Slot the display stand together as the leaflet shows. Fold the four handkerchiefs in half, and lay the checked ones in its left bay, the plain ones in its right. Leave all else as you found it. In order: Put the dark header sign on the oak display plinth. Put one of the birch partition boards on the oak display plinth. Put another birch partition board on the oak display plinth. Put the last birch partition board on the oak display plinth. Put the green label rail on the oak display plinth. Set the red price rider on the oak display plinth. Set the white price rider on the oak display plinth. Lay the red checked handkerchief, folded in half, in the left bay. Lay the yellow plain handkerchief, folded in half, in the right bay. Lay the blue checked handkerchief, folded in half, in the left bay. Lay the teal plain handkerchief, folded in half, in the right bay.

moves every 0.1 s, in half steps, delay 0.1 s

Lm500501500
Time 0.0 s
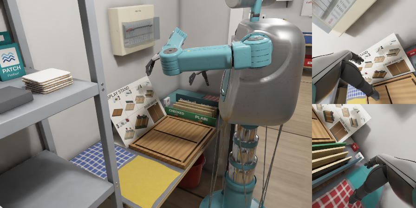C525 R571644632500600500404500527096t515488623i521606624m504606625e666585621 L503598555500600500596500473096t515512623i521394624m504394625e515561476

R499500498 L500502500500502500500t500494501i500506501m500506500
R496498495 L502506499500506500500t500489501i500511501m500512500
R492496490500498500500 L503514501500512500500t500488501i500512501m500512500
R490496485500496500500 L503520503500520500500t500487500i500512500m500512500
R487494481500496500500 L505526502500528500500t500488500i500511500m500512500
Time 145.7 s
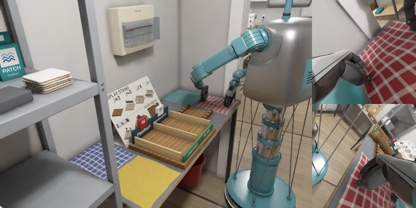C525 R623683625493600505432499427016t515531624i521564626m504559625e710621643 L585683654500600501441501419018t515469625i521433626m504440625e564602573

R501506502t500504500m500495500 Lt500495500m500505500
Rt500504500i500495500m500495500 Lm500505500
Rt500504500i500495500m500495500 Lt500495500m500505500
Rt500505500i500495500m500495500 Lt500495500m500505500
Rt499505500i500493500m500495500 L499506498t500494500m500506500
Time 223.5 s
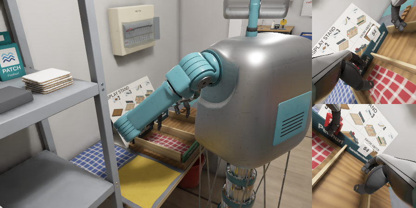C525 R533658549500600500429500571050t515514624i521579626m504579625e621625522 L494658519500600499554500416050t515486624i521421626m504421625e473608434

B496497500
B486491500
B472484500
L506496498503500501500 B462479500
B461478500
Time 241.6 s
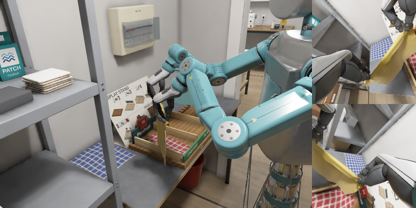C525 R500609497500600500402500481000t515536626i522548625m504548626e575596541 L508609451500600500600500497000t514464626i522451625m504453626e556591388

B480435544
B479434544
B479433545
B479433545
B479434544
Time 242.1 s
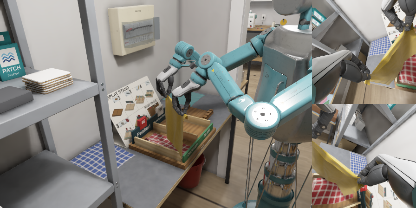C525 R510609509500600500407500464000t515536626i522548625m504548626e577596565 L526609464500600500599500514000t514464626i522451625m504453626e584591411

B480435543
B480436542
B481439541
B482442539
B482445537
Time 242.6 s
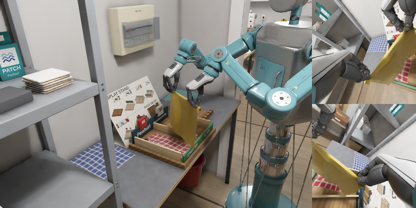C525 R518609522500600500414500449000t514536626i522548625m504548626e574596587 L541609481500600500595500530000t514464626i522451625m504453626e606591437

B483449534
B485454531
B486458528
B488463525
B490469522
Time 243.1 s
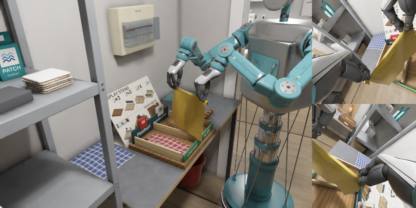C525 R522609532500600500421500439000t514536626i522548625m504548626e570596603 L550609494500600500591500542000t514464626i522451625m504453626e620591458

B491474518
B493480513
B495486509
B497492506
hold
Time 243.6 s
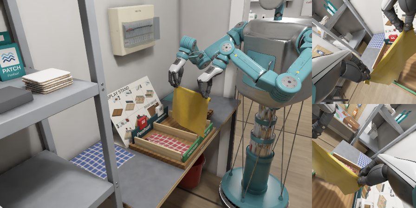C525 R524609536500600500424500435000t514536626i522548625m504548626e568596609 L554609500500600500588500547000t514464626i522451625m504453626e625591466

hold
hold
hold
hold
hold
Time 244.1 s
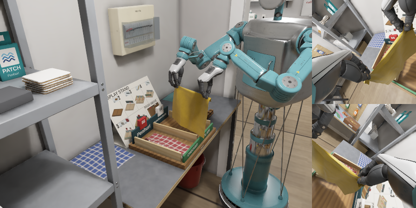C525 R524609536500600500424500434000t514536626i522548625m504548626e568596609 L554609500500600500588500547000t514464626i522451625m504453626e625591466

hold
hold
hold
hold
hold
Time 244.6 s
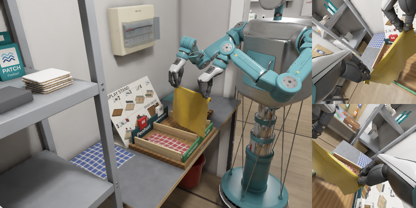C525 R524609536500600500424500434000t514536626i522548625m504548626e568596609 L554609500500600500588500547000t514464626i522451625m504453626e625591466

hold
hold
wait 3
R498500501 L499500503
R494500502500498500500 L498500505500498500500
R489502506500496500500 L495500510
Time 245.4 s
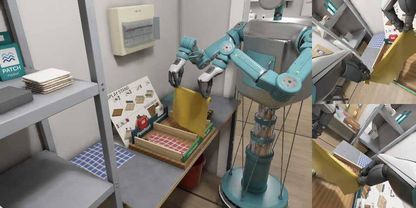C525 R523609536500600500425500434000t514536626i522548625m504548626e568596609 L554609500500600500588500547000t514464626i522451625m504453626e625591467

R486502507500494500500 L492498514500496500500
R480502510500492500500 L489498521500496500500
R475502514500490500500 L488498524500494500500
R472504517500490500500 L485500529500492500500
R470504516498488501500 L484498532500492500500
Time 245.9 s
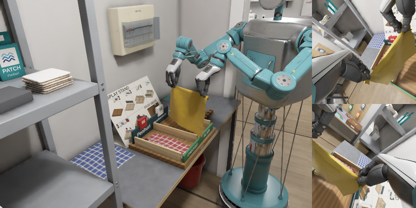C525 R519610539500600500430500429000t514536626i522548625m504548626e567595612 L551609505500600500586500551000t514464626i522451625m504453626e620590472

R468504516500488500500 L484498532498492501500e477484524
R468504516501488502500 L484498532498494501500e477472517
R470504516501488502500 L484498532500494500500e478470515
R470504516500488500500 L484498532500492500500e477470517
R470506516500488500500 L484502532500490500500e478472521
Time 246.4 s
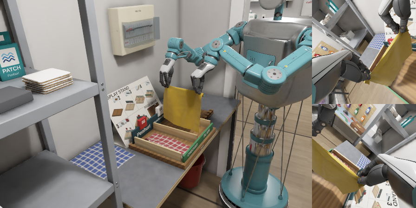C525 R510611543500600500438500422000t514536626i522548625m504548626e565591613 L547608514500600500582500557000t514464626i522451625m504453626e614584478

R471512515500486500500 L483504530501490502500e482474520
R476520511500490500500 L488514524e486478514
R483526506 L492524518500498500500e492486507
R491530503 L495528508e497498503
R496530501 L499530503
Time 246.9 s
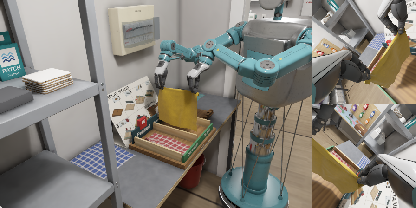C525 R504616546500600500445500417000t514536626i522548625m504548626e564591614 L543612520500600499579501562000t514464626i522451625m504453626e610579482

R498528501 L500528500
R499524498 L500522500
R499518498 L502518499
R500514500 L502516499
R500510500 L500510500
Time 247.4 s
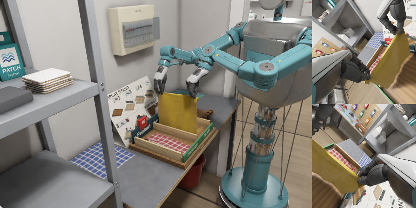C525 R504622546500600500444500417000t514536626i522548625m504548626e566593614 L543618521500600500579500562000t514464626i522451625m504453626e611582482

R500506500 L500506500
hold
hold
hold
hold
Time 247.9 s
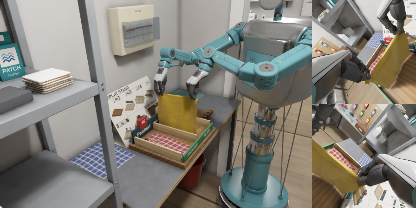C525 R504623546500600500444500417000t514536626i522548625m504548626e566593614 L543620521500600500579500562000t514464626i522451625m504453626e611583482

hold
R499500498 L501500497
hold
hold
R500500500
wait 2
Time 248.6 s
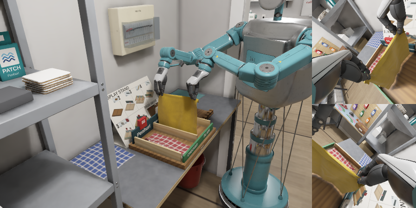C525 R504623545500600500444500417000t514536626i522548625m504548626e566593613 L543620520500600500579500562000t514464626i522451625m504453626e611583482

R500502500 L499502498
R499504498 L499502496
R496508495 L496506495
R495510493498498501500 L495510493502498499500
R499514498 L499514498
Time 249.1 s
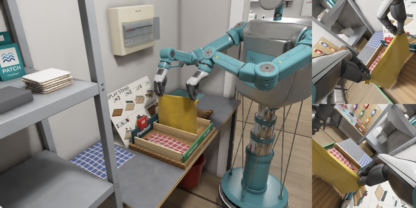C525 R503625544500600500445500417000t514536626i522548625m504548626e566593612 L542621519500600500578500562000t514464626i522451625m504453626e612583482

R504518505 L504516505
R507518512 L507516514
R511516517 L511516519
R514518520 L513518519
R514520520 L513520519
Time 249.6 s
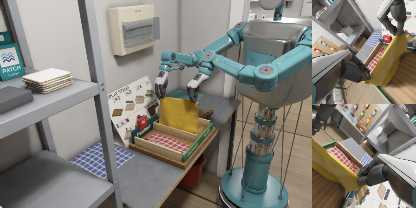C525 R505629548500600499445499416000t514536626i522548625m504548626e568598617 L545625523500600500578500562000t514464626i522451625m504453626e612586483

R511520519 L513520519
R511518517 L511520519
R511520519 L511520519
R513520519 L513520517
R513522519 L513520517
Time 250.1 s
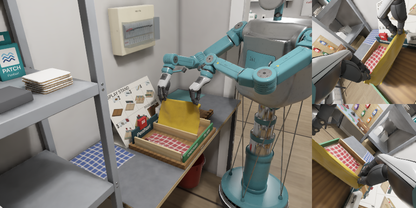C525 R509635553500600499445499416000t514536626i522548625m504548626e571602622 L548631528500600500578500562000t514464626i522451625m504453626e613590486

R511522517 L511520517
R511520517 L511522517
R511522517 L511522517e501506508
R511522517 L513520517
R511522517 L513520517
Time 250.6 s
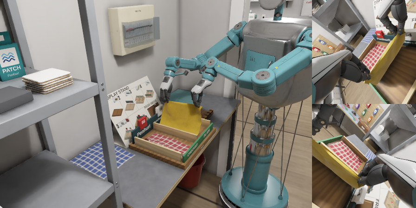C525 R512641557500600499445499417000t514536626i522548625m504548626e574606628 L551636532500600500578500562000t514464626i522451625m504453626e613592488

R511522517 L513522517
R511522517 L511522517
R511522517 L511520517
R511522517 L511520517
R511522519 L513520517
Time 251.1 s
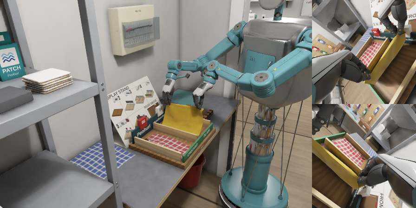C525 R515647562500600499445499416000t514536626i522548625m504548626e578609632 L554642537500600500578500563000t514464626i522451625m504453626e614596491

R511520519 L513522517
R513522517 L513522517
R510522515 L511520517
R510520515 L510518515
R510518515 L509518514
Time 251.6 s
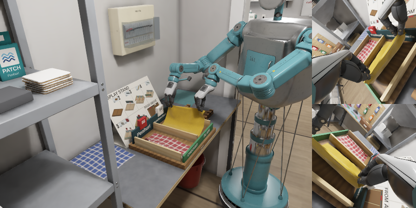C525 R518652567500600499445499417000t514536626i522548625m504548626e581612637 L557648542500600500578500562000t514464626i522451625m504453626e616599495

R509516512 L509516512
R505512509 L506512511
R503508507 L505508507
R501504504 L503504503
R501502502
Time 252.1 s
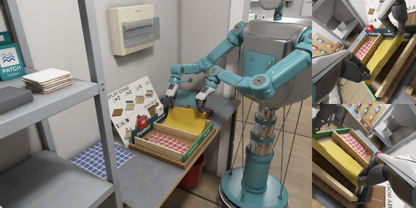C525 R519655569500600499445499416000t514536626i522548625m504548626e583613639 L559651544500600500578500562000t514464626i522451625m504453626e616601496

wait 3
R499498498 L499498498
R497496497 L499496496
R495492493 L495492493
R494486489 L492488490
R491482486 L490482485
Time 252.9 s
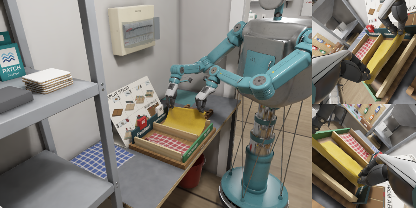C525 R519654568500600499445499417000t514536626i522548625m504548626e582612638 L558649543500600500578500562000t514464626i522451625m504453626e616600495

R489478483 L489478481e494482483
R486474480 L485474478
R485474478 L485472476
R485474478 L485472476
R485472478 L485472478
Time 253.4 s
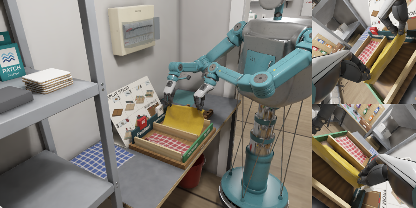C525 R515648563500600499445500416000t514536626i522548625m504548626e578609633 L554643537500600500578500562000t514464626i522451625m504453626e614596491

R485472478 L485472478500502500500
R485472478502502499500 L485472478
R485472478 L485472478
R486472480 L485472476
R486474480 L485472476
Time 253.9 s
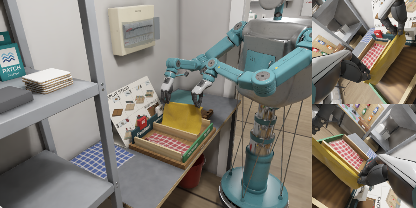C525 R511640557500600500444500417000t514536626i522548625m504548626e573605626 L550635531500600501579500562000t514464626i522451625m504453626e614592487

R485472478 L485472478
R486470480 L485470478
R486470480 L485470478
R487470481 L486470480
R489468481 L487468481e493474488
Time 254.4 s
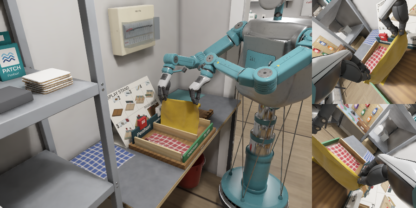C525 R508632551500600500444500417000t514536626i522548625m504548626e569600620 L546627525500600500579500562000t514464626i522451625m504453626e613587484

R489468483 L489468483
R487468483 L489468483
R489470483 L486470480
R489474483 L485476478
R487482483 L485488478
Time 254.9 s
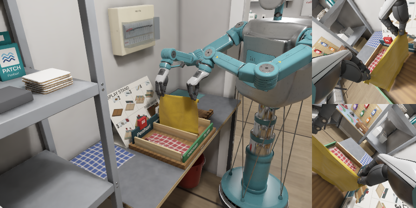C525 R505624547500600500444500417000t514536626i522548625m504548626e566594614 L543619520500600500579500562000t514464626i522451625m504453626e611582481

R487492481 L485498478
R489500481 L487502481
R490504485 L490504485
R495508491 L494508489
R497508497 L498510494
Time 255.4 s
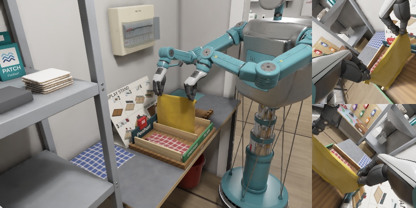C525 R502623542500600500444501417000t514536626i522548625m504548626e565591609 L539619515500600500579500562000t514464626i522451625m504453626e612581480

R497506499 L499508498
R499506498 L500506500
hold
hold
L500500500
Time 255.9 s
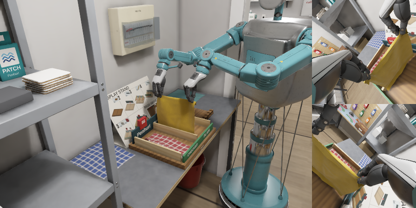C525 R501624542500600500444500417000t514536626i522548625m504548626e565591609 L539620515500600500579500562000t514464626i522451625m504453626e612582480

hold
hold
hold
hold
hold
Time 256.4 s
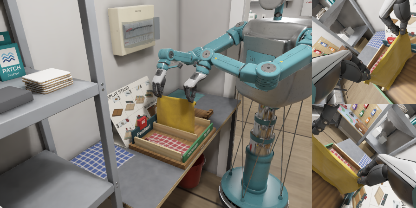C525 R502624542500600500444500417000t514536626i522548625m504548626e565591609 L539621515500600500579500562000t514464626i522451625m504453626e612582480

hold
hold
hold
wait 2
R498502501 L500502500
R497504499 L500504500
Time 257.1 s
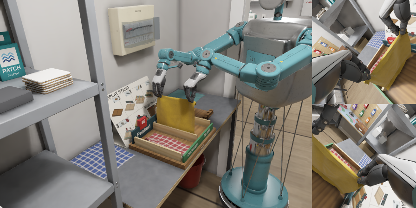C525 R501625542500600500444500417000t514536626i522548625m504548626e565591609 L539621515500600500579500562000t514464626i522451625m504453626e612582480

R496506495 L500510500
R496508495 L502512499
R501508502 L504510505
R505506509 L505506509498500501500
R507504512 L509504512
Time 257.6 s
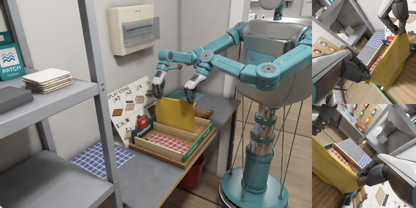C525 R501626542500600500444500417000t514536626i522548625m504548626e566592609 L540623516500600500579500562000t514464626i522451625m504453626e612584480

R507504512 L509504512
R507504512 L509504512
R507504512 L507502512
R509504512500498500500 L507502512
R509504512 L509504512
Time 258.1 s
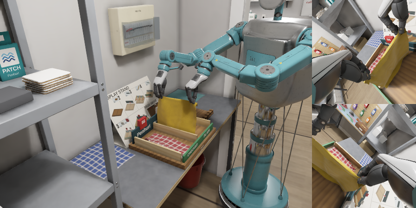C525 R503627545500600500445500417000t514536626i522548625m504548626e567595613 L542624519500600500579501562000t514464626i522451625m504453626e612585482

R507502512 L509504512
R507504512 L509504512
R509504512 L509504512
R508504510 L509504512
R505502509 L505502509
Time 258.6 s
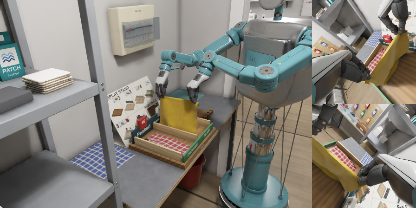C525 R506628548500600500445500417000t514536626i522548625m504548626e568597616 L544625522500600500579500562000t514464626i522451625m504453626e612586483

R502502506 L504502505
hold
L500500500
R500500500
hold
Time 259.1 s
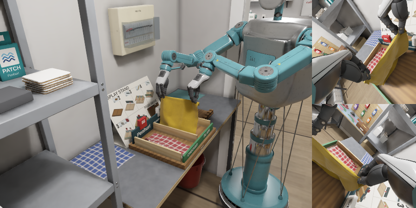C525 R506629549500600500445500417000t514536626i522548625m504548626e568597617 L545625523500600500579500562000t514464626i522451625m504453626e612586483

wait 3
L500498500
R503502501 L500496500
R503504503 L497492499
R504504505 L497488499
R504504505 L497488499
R507506506500502500500 L497488499502498499500
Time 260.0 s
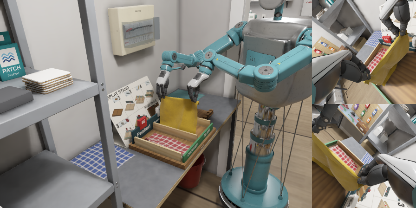C525 R507629549500600500445500417000t514536626i522548625m504548626e568598618 L544623523500600500579500562000t514464626i522451625m504453626e612585483

R505506507 L496490495
R504506505 L493492494
R503506503 L493496492
R504506505 L492496490
R504506505 L494496489e499488492
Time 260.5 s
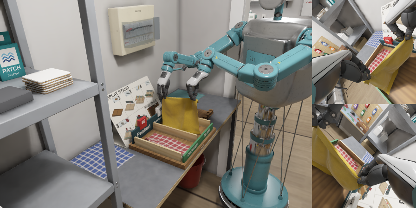C525 R508631551500600500444500417000t514536626i522548625m504548626e569600620 L543621521500600500578500563000t514464626i522451625m504453626e612584483

R504506505 L494496489e500490494
R503506503 L495498491e500496496
hold
L499500498
hold
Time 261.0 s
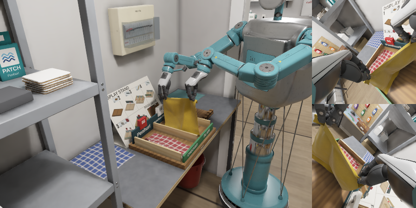C525 R509632551500600500444500417000t514536626i522548625m504548626e570601621 L541620519500600500578500562000t514464626i522451625m504453626e611583482

R501500502
hold
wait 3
R498498501
R498494501 L503498503
R501490502 L507498508
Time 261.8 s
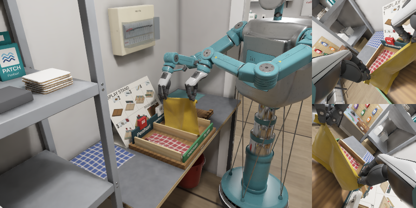C525 R509632552500600500444500417000t514536626i522548625m504548626e570601621 L541620519500600500578500563000t514464626i522451625m504453626e611582482

R501486502 L511496513500502500500
R501482502 L512494515
R501478502 L513494517
R501478504 L513496519
R502480506 L513496519
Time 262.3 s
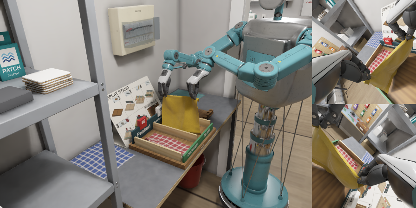C525 R509627552500600500444500417000t514536626i522548625m504548626e569599622 L544619523500600500579500562000t514464626i522451625m504453626e611583483

R503480507 L513498519
R506482511 L513498519
R509488514 L514500520e496494506
R511494517 L513500519e493490505
R511498519500498500500 L513500519e493490505
